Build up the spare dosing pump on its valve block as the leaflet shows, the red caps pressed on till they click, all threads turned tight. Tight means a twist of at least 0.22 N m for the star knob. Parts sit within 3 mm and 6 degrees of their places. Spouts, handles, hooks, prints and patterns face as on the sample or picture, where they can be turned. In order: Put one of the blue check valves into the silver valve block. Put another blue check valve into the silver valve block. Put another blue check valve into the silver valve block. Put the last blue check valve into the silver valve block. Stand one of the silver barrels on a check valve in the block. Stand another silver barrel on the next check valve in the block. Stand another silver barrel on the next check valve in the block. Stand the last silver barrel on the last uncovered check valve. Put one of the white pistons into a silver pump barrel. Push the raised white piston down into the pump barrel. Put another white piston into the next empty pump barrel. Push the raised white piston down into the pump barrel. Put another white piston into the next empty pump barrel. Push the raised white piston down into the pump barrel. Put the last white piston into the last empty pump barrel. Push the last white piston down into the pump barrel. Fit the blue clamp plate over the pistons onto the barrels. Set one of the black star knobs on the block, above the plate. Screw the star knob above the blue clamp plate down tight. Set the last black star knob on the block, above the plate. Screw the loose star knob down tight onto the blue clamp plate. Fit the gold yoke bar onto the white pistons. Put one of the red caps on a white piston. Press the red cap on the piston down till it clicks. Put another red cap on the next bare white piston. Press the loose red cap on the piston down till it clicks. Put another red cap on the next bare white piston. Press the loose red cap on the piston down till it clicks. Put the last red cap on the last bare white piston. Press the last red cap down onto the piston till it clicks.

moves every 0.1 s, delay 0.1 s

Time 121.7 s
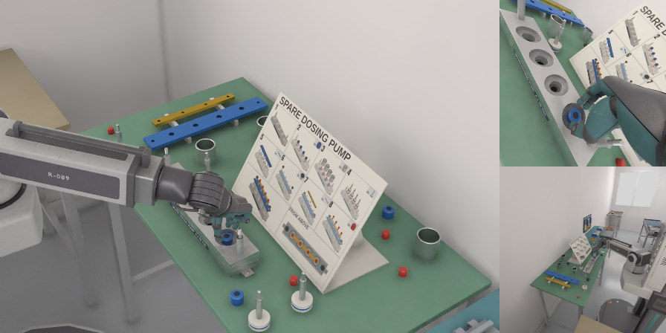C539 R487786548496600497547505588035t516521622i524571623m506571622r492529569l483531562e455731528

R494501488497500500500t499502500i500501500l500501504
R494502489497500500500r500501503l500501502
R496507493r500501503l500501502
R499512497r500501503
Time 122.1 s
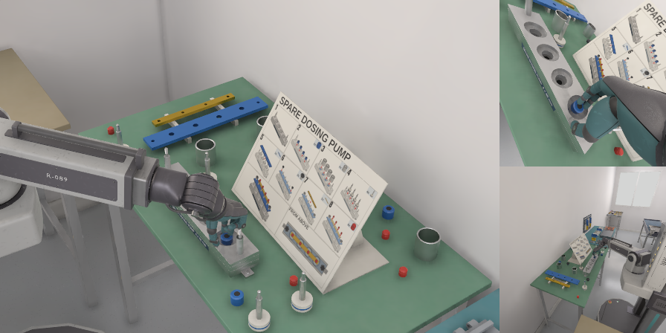C539 R484788544497600493547508588034t515523622i524572623m506572623r492530576l482531566e452731526

R501512499l500501504
R501512499
R501512499i500501500m500502501
hold
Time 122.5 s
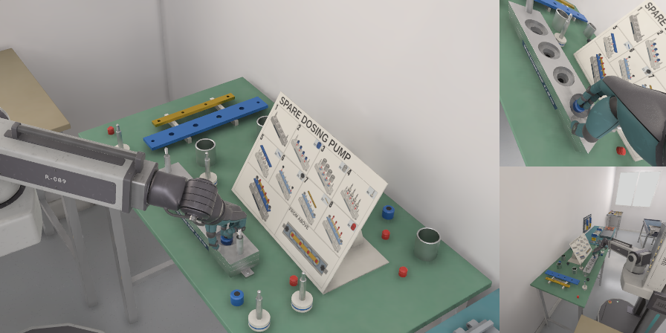C539 R484789544498600495547506588033t515523622i524571623m506570622r492531578l482532569e452733526

Rl500500501
Ri500502501m501504502
R501511498497500502500t500498500i500505501m501507502
R500506497t500494500i499510501m501512502
R499501494t500491500i499515500m501517502
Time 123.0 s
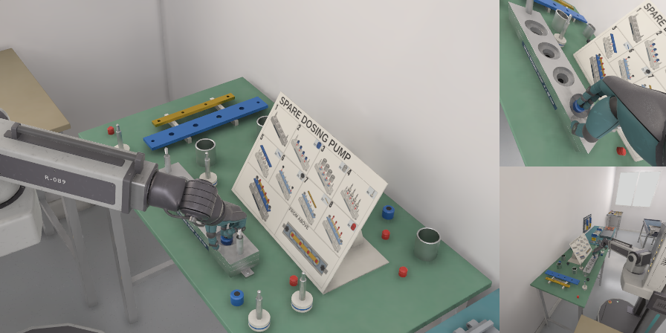C539 R484789544497600495547505588035t515522622i524572623m506571622r492531578l482532570e453733525

R498497484498503501500t500491500i499517499m501519501
R497493473499507500500i499511499m500517500
R497494459500511500500i500501500m499505500l499500501
R501499446502516500500i501495500m499495500l499499500
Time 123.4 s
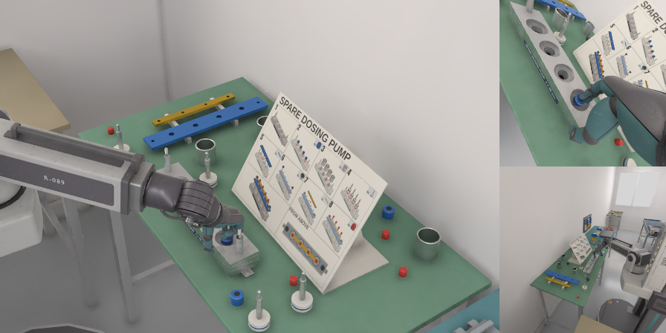C539 R482786538497600493551508586062t515513622i523589623m507591623r492532580l485534570e449730519

R508500446505519500500m499492500
R514500456503519499500r500500499l499500501
R520500468502518499500
R523502477502515498500m500499500
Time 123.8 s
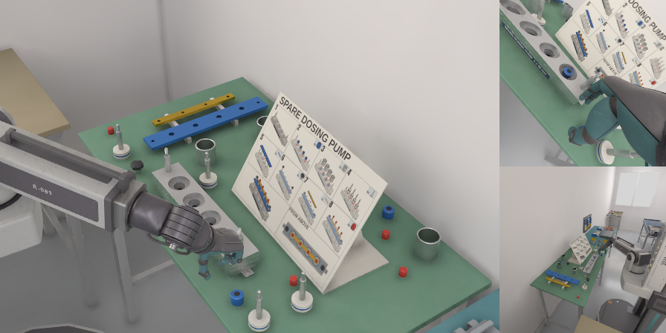C539 R486786516498600498572503570057t515512622i524583623m506584623r492531579l482532570e448731504

R522506485501511498500
R518509491500507499500
R511510496
R505509499
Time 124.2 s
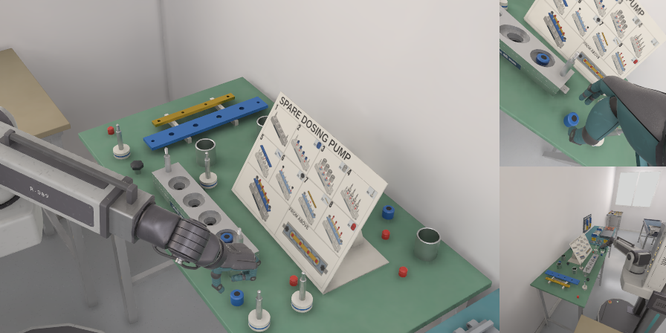C539 R494789510500600500581500559056t515512622i524583623m506583623r492531579l482532570e453735501

R502506500500501500500
hold
hold
hold
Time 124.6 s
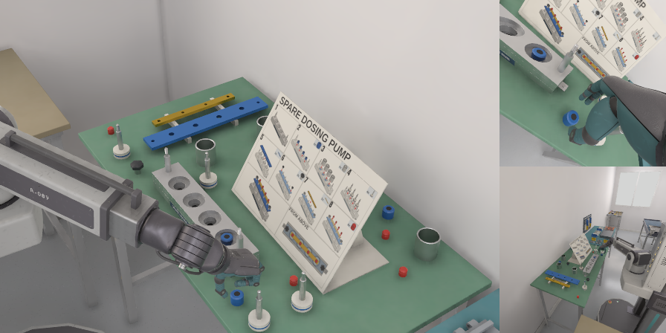C539 R495791510500600500581500558056t515512622i524583623m506583623r492531579l482532570e453736501

R500504500t500503500i500495500m500496500
R500509500t500507500i500491500m500493500
R500512500t500510500i500488500m500490500
R501513500t500510500i500488500m500489500
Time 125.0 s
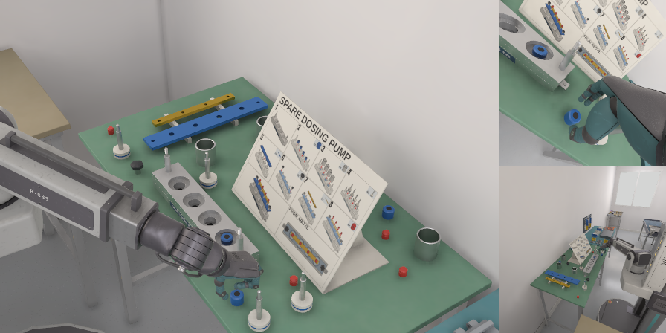C539 R495794509500600500581500558043t515518622i524575623m506577623r492531579l482532570e453738501

R501512500i500489500m500489500
R501510501t500504500i500497500m500494500
R501507501t500504500i500497500m500494500
R501504501i500498500
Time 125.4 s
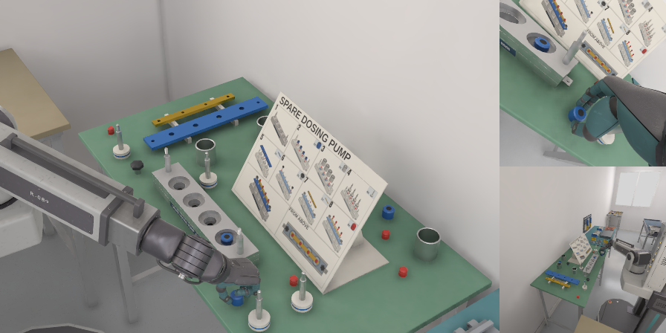C539 R495798509500600501581500558027t515524622i524567623m506567623r492531579l482532570e453742501

Rt500505500
R500501501t501514496i499494499m500493497r500499498l501500499
Rt503529488i498487496m500486493r500499496l501499496
Rt505536483i497482494m499481491l502499496
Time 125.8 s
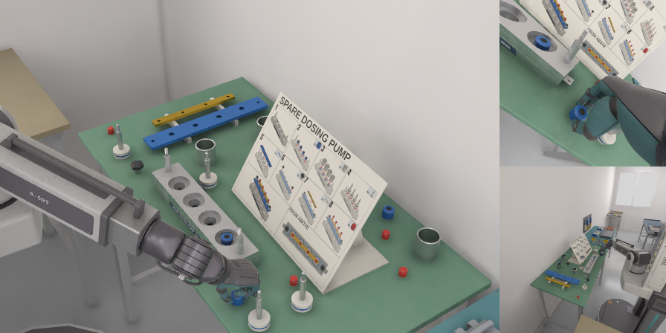C539 R495798509500600500581500558023t515527622i524565623m506565623r492531578l482532570e453742501

Rt504532485i497483495m499483492r500499496l502499496
Rt504532486i497481495m499482492r500499496l501499496
R501499500t503530487i497482495r500499496l501499496
R501494500t503527488i497483495m500484493r500499496l501499496
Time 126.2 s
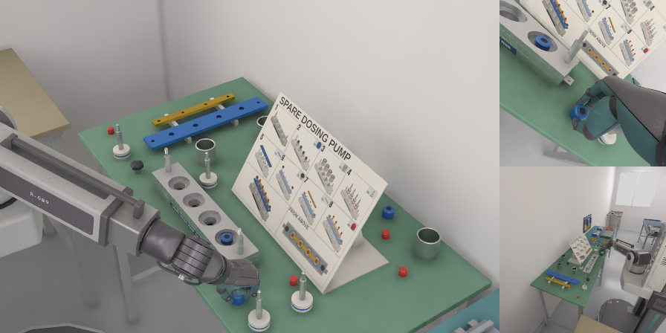C539 R495798509500600500581500558021t515528622i524565623m505564623r492530573l483531563e453742501

R502487501499499500500t502523491i498487496m501487495r500499496l501500496
R504478500499495500500t501519493i499489497m501490496r500499496
R505470500500490500500t501517495i499491498m501491497r500499496l500500498
R499465506501486500500t501516495m500491497r500499496l500500498
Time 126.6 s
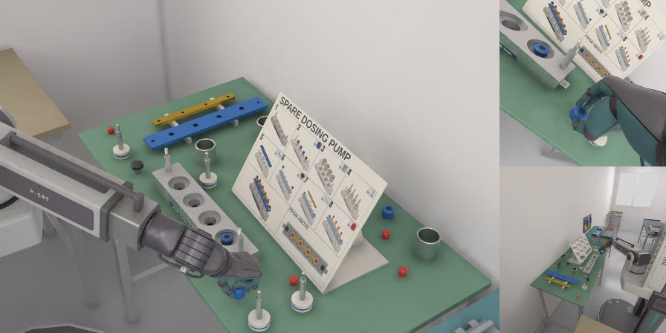C539 R496789509500600500577500564022t515527622i524565623m506564623r492528569l484530559e455735499

R491464514501483500500t501516495r500500496
R481471524500482500500t501516495l500501499
R473482533500481501500t501517495r500500497
R472491540500481501500t501519494i498490498m500490496r500500497
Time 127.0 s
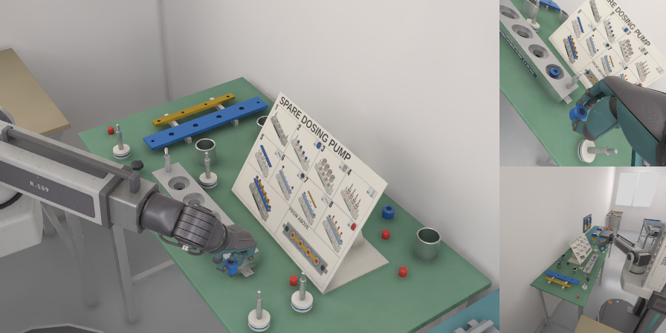C539 R490778516500600500560500580022t515527622i524565623m506564623r492528566l483531557e454726501

R475498545501481501500t502520493i498489497
R481501550501481501500r500501498
R487501553501481501500t502519493i498490497
R492502555501482501500
